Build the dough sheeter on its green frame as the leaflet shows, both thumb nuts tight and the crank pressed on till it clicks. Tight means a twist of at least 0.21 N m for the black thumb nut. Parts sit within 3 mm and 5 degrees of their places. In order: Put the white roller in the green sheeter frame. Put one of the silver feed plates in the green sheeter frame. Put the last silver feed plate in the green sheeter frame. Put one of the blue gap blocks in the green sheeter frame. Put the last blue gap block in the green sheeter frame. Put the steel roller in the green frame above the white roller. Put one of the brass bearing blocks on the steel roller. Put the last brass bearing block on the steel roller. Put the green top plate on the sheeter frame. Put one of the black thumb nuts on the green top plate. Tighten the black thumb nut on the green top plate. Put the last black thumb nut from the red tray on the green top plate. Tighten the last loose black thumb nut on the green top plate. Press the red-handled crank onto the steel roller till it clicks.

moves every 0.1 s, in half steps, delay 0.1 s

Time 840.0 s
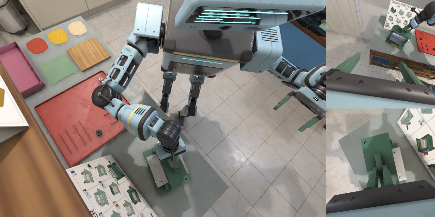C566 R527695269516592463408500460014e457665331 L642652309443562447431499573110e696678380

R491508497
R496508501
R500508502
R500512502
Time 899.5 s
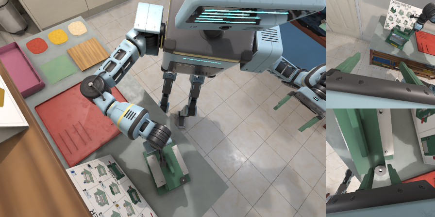C566 R510703287500600500422500438039e449652333 L642652309443562447431499573110e696678380

R500500500500388498500
R500500500500388500500
R500500500500390500500
R500500500500388500500
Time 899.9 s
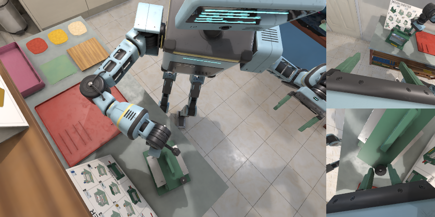C566 R510703287500600500484500401039e449652333 L642652309443562447431499573110e696678380

R498500500500388500500
R500498500500388500500
R500498500500390500500
R500500500500390500500e500488498
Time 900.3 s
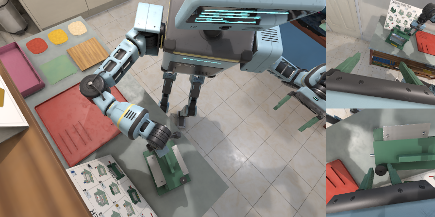C566 R510703287500600500563500422039e449651333 L642652309443562447431499573110e696678380

R500502500500388500500
R500500500502388500500
R500500500502390500500
R500500500500388500500
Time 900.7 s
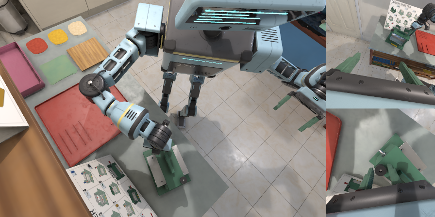C566 R510703286500600500600500504039e449649332 L642652309443562447431499573110e696678380

R500500500500396498500
R500500500500436500500
R500500500500476500500
hold
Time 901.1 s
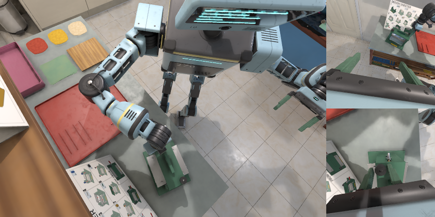C566 R510703286500600500580500560039e449649332 L642652309443562447431499573110e696678380

R500500500500500500461
hold
hold
hold
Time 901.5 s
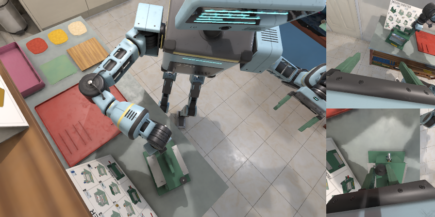C566 R510703286500600500579500561030e449649332 L642652309443562447431499573110e696678380

hold
hold
R500500500500548500500
R500500500500594500500
R500500500500610500500e500500500
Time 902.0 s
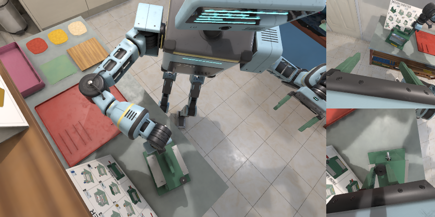C566 R510703286500600500592500540029e449649332 L642652309443562447431499573110e696678380

R500500500500610500500
R500500500500612500500
R500500500500612502500
R500500500500612502500
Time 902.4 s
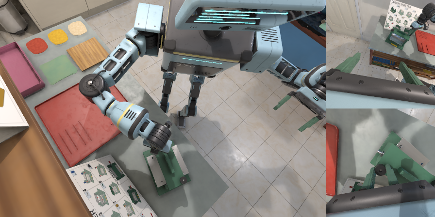C566 R510703286500600500591500459029e449650333 L642652309443562447431499573110e696678380

R500500500500612500500e500500500
R500500500500612500500
R500500500500612500500
R500500500500612500500
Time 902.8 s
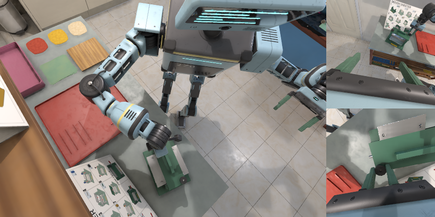C566 R510703286500600500520500402029e449651333 L642652309443562447431499573110e696678380

R500500500500612500500
R500500500500612500500
R500500500500610500500e500500500
R500500500500612500500
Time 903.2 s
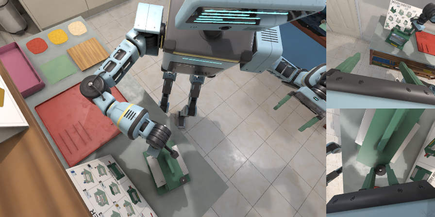C566 R510703286500600500450500413029e449653333 L642652309443562447431499573110e696678380

R500500500502612500500
R500500500502612500500
R500500500500612500500
R500500500500612500500
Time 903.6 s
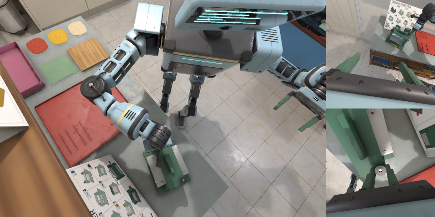C566 R510703287500600500402500480029e449654333 L642652309443562447431499573110e696678380

R500500500500610500500e502502500
R500500500500610500500
R500500500500612500500
R500500500500612502500
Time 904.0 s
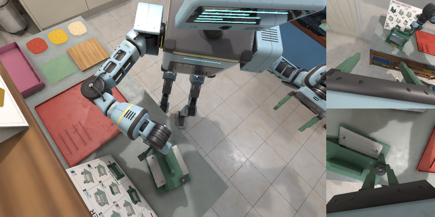C566 R510703287501600500419500559029e449655333 L642652309443562447431499573110e696678380

R500500500500612502500
R500500500500610500500
R500500500500604500500e500502500
R500500500500566500500
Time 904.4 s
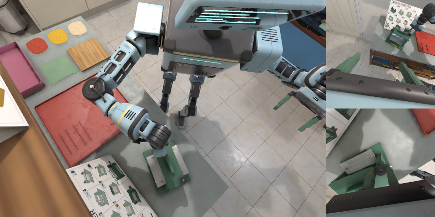C566 R510703287500600500489500599029e450657333 L642652309443562447431499573110e696678380

R500500500500524500515
R500500500500504500510
hold
hold
